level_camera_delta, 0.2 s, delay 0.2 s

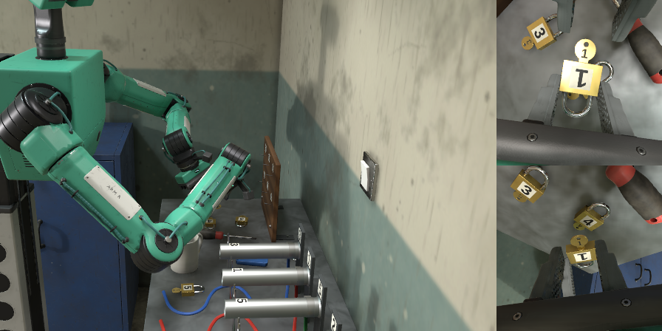R -59 688 1520, -19 84 51, -63 29 -72, 33. L -102 711 1569, 45 89 -2, -64 31 -71, 39. Base. Camera 1622, 1 35 94, 100 -4 0

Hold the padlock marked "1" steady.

R497510506500500500500 L500500501500500500461 B500500500
